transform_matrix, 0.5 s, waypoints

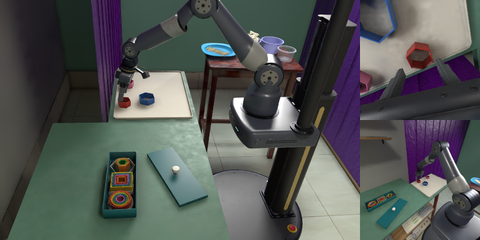R 636 -156 59, 22 -5 -98, 21 98 0, 64. Base. Camera 581 1075 754, -14 -82 -56, -99 13 6
matrix: -0.953 0.211 0.216 0.636 0.205 0.978 -0.048 -0.156 -0.221 -0.002 -0.975 0.059; gripper: 0.064
base: 0.000 0.000 0.000

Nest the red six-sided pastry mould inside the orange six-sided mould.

matrix: -0.973 0.187 0.137 0.630 0.185 0.982 -0.028 -0.151 -0.140 -0.002 -0.990 0.032
